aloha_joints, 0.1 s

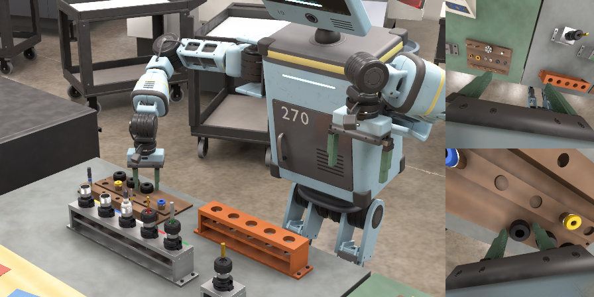R joints 102 88 -123 116 74 -61 -7, 294 -467 27, 0 0 -100, 64 -76 1, 53. L joints 130 55 -96 89 -73 108 -144, 457 357 401, -1 -1 -100, 0 -100 1, 110. Torso joints 504. Base. Camera 1644 998 1021, -70 -59 -40, -65 76 0
[2.267, 0.956, -1.681, 1.559, -1.269, 1.878, -2.505, 1.00, 1.772, 1.534, -2.152, 2.029, 1.289, -1.064, -0.130, 0.48, 0.504, 0.000, 0.000, 0.000]

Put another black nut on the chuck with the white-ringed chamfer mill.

[2.267, 0.956, -1.681, 1.559, -1.269, 1.878, -2.506, 1.00, 1.768, 1.531, -2.154, 2.027, 1.286, -1.057, -0.127, 0.48, 0.504, 0.000, 0.000, 0.000]
